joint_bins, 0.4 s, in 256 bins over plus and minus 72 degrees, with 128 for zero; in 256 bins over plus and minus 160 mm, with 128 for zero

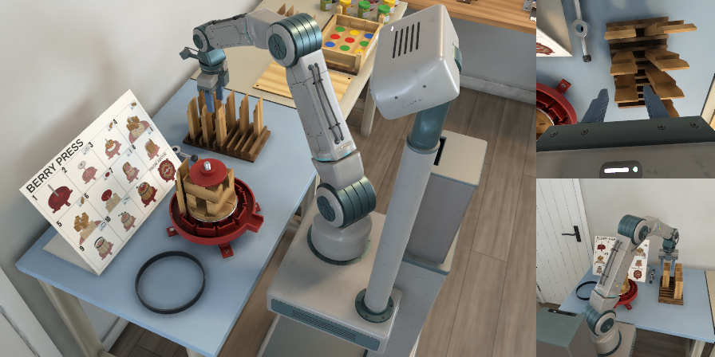R joints 33 30 8 90 -4 60 -27, 543 -250 176, 1 0 -100, 4 -100 0, 53. Torso joints 457. Base. Camera -95 795 1146, 28 -62 -73, -91 -40 0

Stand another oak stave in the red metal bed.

128 133 127 133 127 119 128 123 128 128 128 128
